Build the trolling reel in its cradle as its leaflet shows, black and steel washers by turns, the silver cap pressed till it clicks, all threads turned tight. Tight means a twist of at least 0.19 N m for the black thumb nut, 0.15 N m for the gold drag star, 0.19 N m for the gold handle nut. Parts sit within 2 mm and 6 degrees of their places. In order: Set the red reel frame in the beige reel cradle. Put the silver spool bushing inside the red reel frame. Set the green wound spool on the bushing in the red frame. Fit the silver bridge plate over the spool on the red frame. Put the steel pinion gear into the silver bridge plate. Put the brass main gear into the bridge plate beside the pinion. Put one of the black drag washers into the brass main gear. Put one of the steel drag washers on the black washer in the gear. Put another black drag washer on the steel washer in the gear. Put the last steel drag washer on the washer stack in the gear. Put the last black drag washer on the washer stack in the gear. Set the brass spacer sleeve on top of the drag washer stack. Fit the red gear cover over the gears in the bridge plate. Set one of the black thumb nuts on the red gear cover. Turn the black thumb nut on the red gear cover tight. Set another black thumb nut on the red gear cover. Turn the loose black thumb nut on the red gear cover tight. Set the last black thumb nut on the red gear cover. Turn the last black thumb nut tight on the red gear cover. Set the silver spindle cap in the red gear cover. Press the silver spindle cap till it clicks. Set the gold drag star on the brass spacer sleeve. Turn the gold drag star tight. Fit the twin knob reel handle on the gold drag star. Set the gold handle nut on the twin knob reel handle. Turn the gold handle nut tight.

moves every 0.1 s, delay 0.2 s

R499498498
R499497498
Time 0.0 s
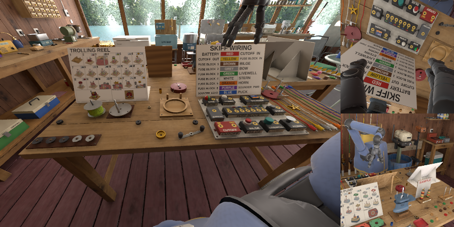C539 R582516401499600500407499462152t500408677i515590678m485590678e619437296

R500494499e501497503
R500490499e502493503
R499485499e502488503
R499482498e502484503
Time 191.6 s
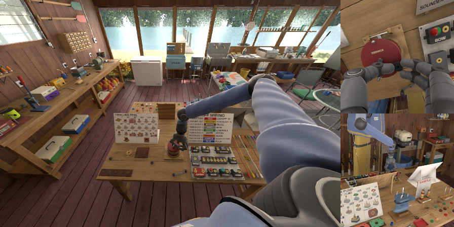C539 R518706392496600506593506463012t500482659i515517661m485517660e613563381

hold
R499499499501519500500
R499499499501539500500
R499499499500548500500e494508502
R499499499500549500500
R499499499500549500500
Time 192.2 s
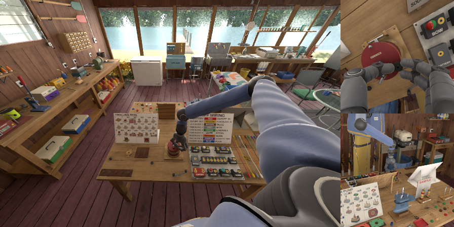C539 R518706392497600507580507440012t500482659i515517661m485517660e613565381

R499499499500549499500
R499499499500549499500e492508503
R499499500500549500500t500509495i500490494m500492496
R499499500500549500500t500503499i500497499m500497499
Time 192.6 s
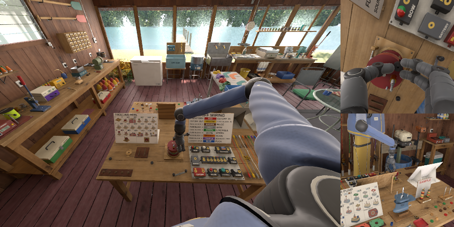C539 R518706392502600507522507403012t500482659i515517661m485517660e610568382

R500499499500542500500t500499500i500501500m500501500e497508500
R500499499498512502500t500498500i500502500m500502500
R500499499495479505500t500496500i500504500m500504500
R501499499495460504500t500496500i500504500m500504500
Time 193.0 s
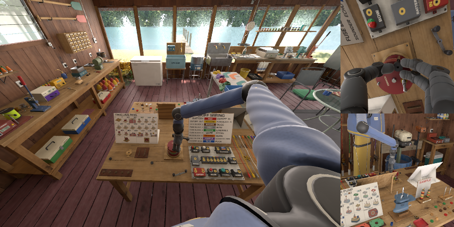C539 R518706393506600504457506410013t500482659i515517661m485517660e608571382

R500498499498454502500e502491500
R498498498500452501500t500499500
R498498498500452500500i500500499
R499499498500452500500e497493502
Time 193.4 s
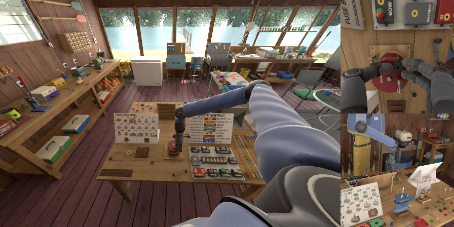C539 R518707393501600500500500400021t500477659i515521661m485521660e611569381

R499499499500452500500t500503500i500498500m500498500
R500498499500452500500t500505500i500495500m500495500
R499498498500453500500t500505500m500495500e494490503
R499499498500479500500t500499500i500499500m500499500
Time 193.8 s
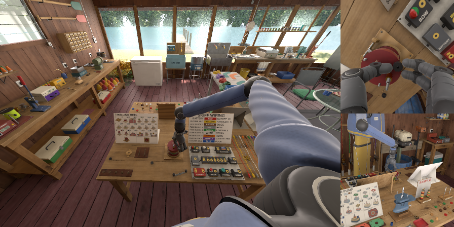C539 R518706392501600500564500423021t500478659i515520660m485521660e610565382

R499499498500517500500t500501499i500499499m500499499
R501499499500541500500t500502498m500498498
R501498499500548500500t500503499i500498499m500497499
R500499499500549500500e505509497
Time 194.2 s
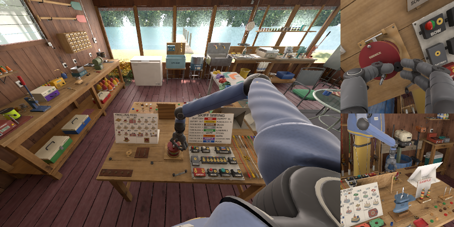C539 R518707392500600500582500443015t500480658i515517660m485518660e609564383

R500499499500549500500t500503499i500498499
R500499499501548500500i500497499m500496498
R500499499501548500500t500503499e504509497
R500499499500548500500t500501499i500499499m500498499
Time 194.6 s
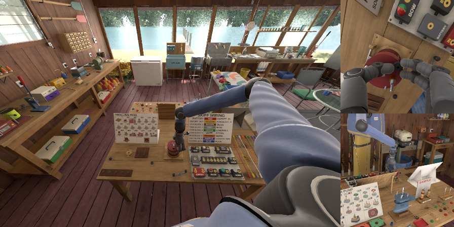C539 R518706393500600500526500403013t500481658i515516659m485517660e611568382

R500499499500547500500t500499500i500501500m500501500
R500499499500520500500t500498500i500502500m500502500
R499499499500483500500t500496500i500504500m500503500
R498499499500459499500t500497500i500503500e494492504
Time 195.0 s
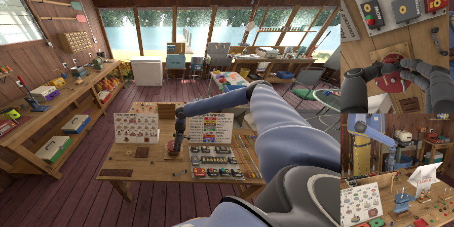C539 R519706393500600500459500409013t500482658i515516659m485518660e613571380

R498498499500452499500i500502500
R498498499500451500500
R499498498500452500500t500500501i500501501e497492502
R500499498500452500500
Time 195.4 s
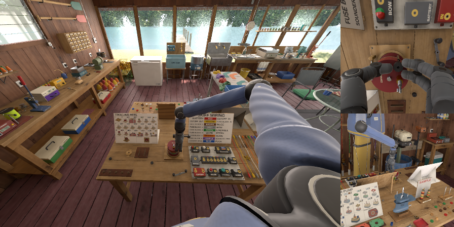C539 R518706392501600500500500400020t500478658i515520659m485521660e611569381

R499498498500452500500t500502501i500499501m500498500
R499499498500452500500t500505500i500495500m500495500e495490503
R498498498500453500500t500505500m500495500
R499498498500480500500t500502499i500498499m500499499
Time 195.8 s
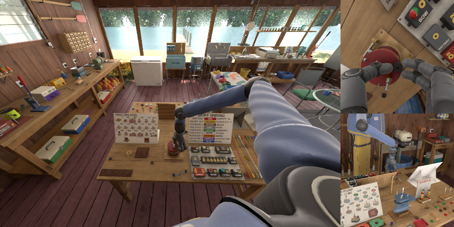C539 R518707392501600500564500423020t500478659i515520660m485521660e610566382

R500499498500517500500t500501498m500499498
R501499499500541500500t500504498i500497498m500497498
R501499499500548500500t500503499e505509497
R500499499500549500500
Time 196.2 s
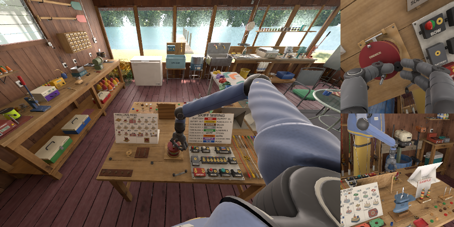C539 R518706392500600500582500443014t500481658i515517660m485517659e609564383

R500499499500548500500t500503499
R500499499500548500500t500504499m500496499
R500499499501548500500e504509497
R500499499501548500500t500502499i500499499m500498499
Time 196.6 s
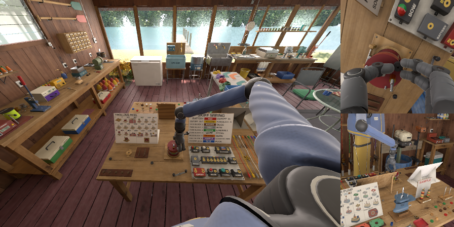C539 R518706392500600500527500404013t500482658i515516660m485517660e611568382

R500500499500547500500t500499500i500500499m500500499
R500500499500521500500t500498500i500502500m500502500
R499499499500483500500t500496500i500503500m500503500e496495502
R498499499500458499500
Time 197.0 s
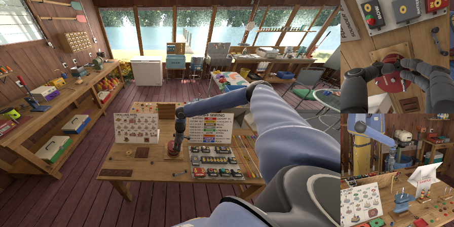C539 R519706393500600500459500409013t500482658i515517660m485518660e613571380

R498498499500452500500i500503500
R499499498500451500500
R499497499500452500500e498492502
R499498498500452500500
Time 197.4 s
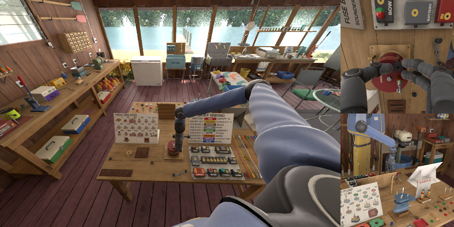C539 R518707392501600500500500400019t500478658i515520660m485521660e612569381

R499498498500452500500t500502500i500499500m500499500e496489503
R499499498500452500500t500505500i500496500m500495500
R498498499500452500500
R499499498500466500500i500496500m500496500
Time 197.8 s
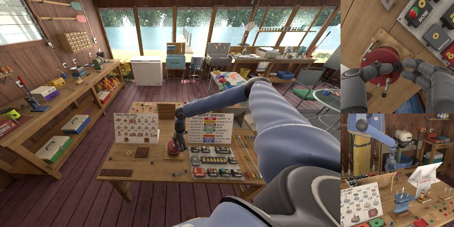C539 R518707392500600500564500423020t500478658i515521660m485521660e610566382

R500498498500485500500t500501499i500499499m500499499
Rt500501499m500498498
Rt500502499i500498499
Rm500498499
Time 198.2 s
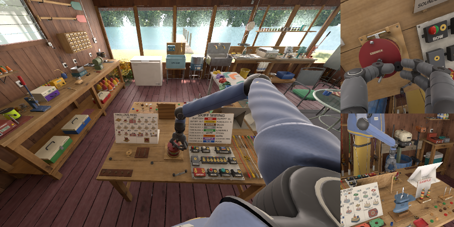C539 R518706392500600500592500462013t500482658i515517660m485517660e609563383

R500499499500514500500i500499500
R500499499500533500500t500503499e503506498
R500499499500545500500
R500499499501548499500i500498499m500497499
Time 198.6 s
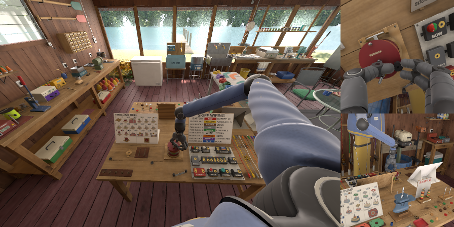C539 R518706392500600500587500450013t500481658i515517659m485517660e609564383

R501499499501548499500t500504498e506510497
R500499499500548500500i500497499m500496499
R500499499500548500500t500505498
R500499499500548500500e504509497
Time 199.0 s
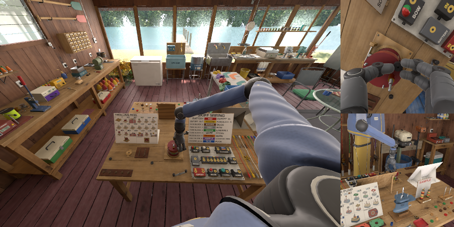C539 R518706392501600500535500406013t500482658i515517659m485517660e610567382

R500499499501548500500t500502499i500499499m500498499
R500499498501547500500t500499500i500501500m500500499
R500499498500521500500t500498500i500502500m500502500
R499499499500483500500t500496500i500503500m500503500e499496501
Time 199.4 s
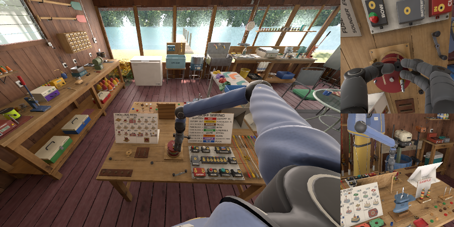C539 R519706393501600500467500406013t500482658i515517660m485517660e612570381

R499499499500459500500t500497500m500503500
R498498499500452500500t500498500m500502500
R498499498500452500500i500501500e495492503
R499499498500451500500
